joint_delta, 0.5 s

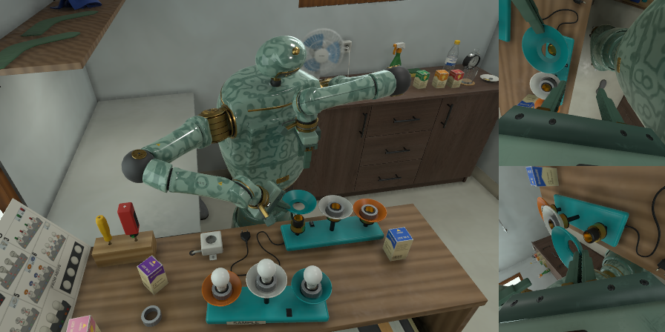R joints 117 67 -118 129 -67 47 -155, 382 -139 180, -3 74 -68, 1 -68 -74, 3. L joints 128 9 -88 117 -93 101 -34, 301 -17 277, -1 1 -100, -94 33 1, 58. Torso joints 281. Base. Camera 1027 -581 949, -71 35 -61, 47 88 -3

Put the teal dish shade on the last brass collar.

R450496486493475444497501 L500501501501500500501500 B500500500
